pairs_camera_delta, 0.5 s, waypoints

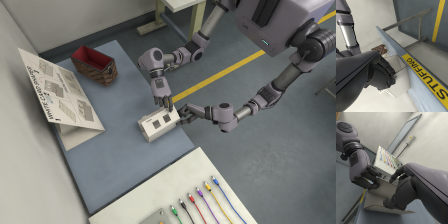R -6 -27 950, 7 76 64, 28 60 -75, 30, tips 15 16 125, 23 77 126, 5 44 74, -11 40 66, -27 38 60. L 45 49 986, -80 60 -2, 54 71 -45, 0, tips 11 -42 123, 21 -54 126, 5 -52 125, -12 -43 56, -28 -40 51. Base. Camera 935, 4 -48 -87

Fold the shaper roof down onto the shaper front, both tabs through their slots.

R: position x=-7 y=+1 z=+18 rotation rx=-3.4 ry=+0.7 rz=-0.5 grip=-2 thumb thumb_x=+0 thumb_y=-1 thumb_z=+0 index index_x=-1 index_y=-3 index_z=-1 middle middle_x=+0 middle_y=+0 middle_z=+0 ring ring_x=+0 ring_y=+0 ring_z=+0 little little_x=+0 little_y=+0 little_z=+0 | L: position x=+0 y=+3 z=+10 rotation rx=-2.0 ry=+1.8 rz=-1.1 thumb thumb_x=+7 thumb_y=-23 thumb_z=-11 index index_x=-1 index_y=+15 index_z=-6 middle middle_x=+0 middle_y=+10 middle_z=-6 ring ring_x=+0 ring_y=+1 ring_z=+0 little little_x=+0 little_y=+1 little_z=+0 | base forward=+0 left=+0 turn_left=+0.0
